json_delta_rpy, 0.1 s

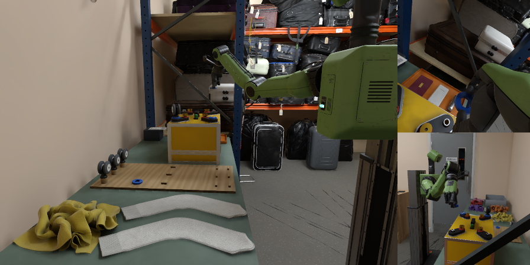R 459 -708 344, 12 -1 -99, 3 -100 2, 20, tips 17 22 107, 17 71 107, 6 45 63, -10 44 55. Base. Camera 446 727 391, 7 -98 -20, -100 -7 0

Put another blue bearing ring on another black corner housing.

{"arm": {"position": {"x": 0.0, "y": -0.9, "z": -20.5}, "rotation": {"roll": 0.3, "pitch": 1.4, "yaw": -1.2}, "grip": 0.05}}
